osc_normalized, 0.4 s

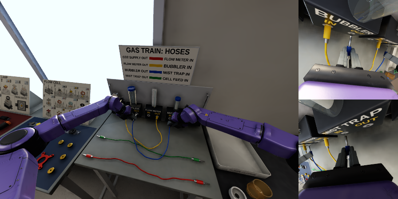R 600 -77 919, 39 39 -84, -8 -89 -45, 12. L 622 177 918, 31 -45 -84, -7 -89 45, 12. Base. Camera 137 10 1424, 82 10 -57, 12 -99 0

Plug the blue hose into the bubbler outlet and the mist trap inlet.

[0.139, -0.014, 0.002, 0.000, 0.000, 0.000, 0.99, 0.133, -0.010, 0.001, 0.003, -0.011, -0.002, 1.00, 0.000, 0.000, 0.000]
